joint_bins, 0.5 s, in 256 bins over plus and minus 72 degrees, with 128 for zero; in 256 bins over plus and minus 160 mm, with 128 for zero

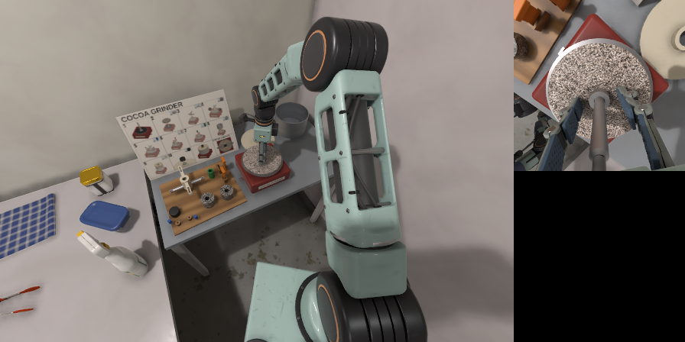R joints -15 49 12 88 -13 44 -59, 545 217 120, 0 0 -100, 100 2 0, 59. Torso joints 334. Base. Camera -8 147 769, 58 10 -81, 17 -99 0

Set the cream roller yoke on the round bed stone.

129 121 129 128 130 134 129 108 128 128 128 128
